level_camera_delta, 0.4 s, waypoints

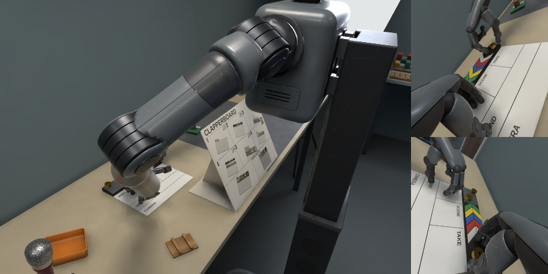R -173 671 1015, 1 100 0, -92 0 -38, 34, tips 17 21 124, 26 72 124, 6 72 124, -13 40 67. L -204 692 811, 0 100 0, 48 0 -88, 39, tips 17 -19 123, 26 -74 125, 6 -74 124, -13 -40 66. Base. Camera 711, 2 49 87, 100 -4 0

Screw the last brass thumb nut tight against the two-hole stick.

R500503505499402500499t500500500i500500500m500500500r500500500 L501508497498500500497t500497500i500500500m500501500r500500500 B500500500
